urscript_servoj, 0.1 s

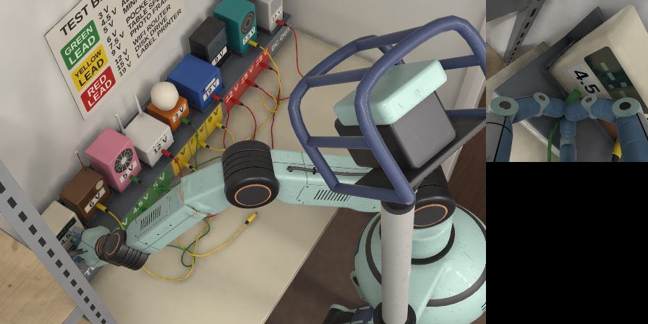R joints -41 56 72 95 -30 -2, 636 427 110, 75 5 -66, 28 -93 25, 2, tips 0 -10 133, 5 3 130, -9 6 133. Torso joints 287. Base. Camera -158 716 1541, 34 -41 -84, -83 -55 -7
servoj([-0.7187, 0.9719, 1.2514, 1.6575, -0.5318, -0.0415])
rq_move(251)
set_thumb([0.000, -0.010, 0.133])
set_index([0.005, 0.003, 0.130])
set_middle([-0.009, 0.006, 0.133])
set_torso([0.287])
set_base([0.000, 0.000, 0.0000])

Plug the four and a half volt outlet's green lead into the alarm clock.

servoj([-0.7219, 0.9694, 1.2575, 1.6530, -0.5342, -0.0342])
rq_move(255)
set_thumb([0.000, -0.005, 0.129])
set_index([0.003, 0.002, 0.129])
set_middle([-0.003, 0.001, 0.128])
set_base([0.000, 0.000, 0.0002])
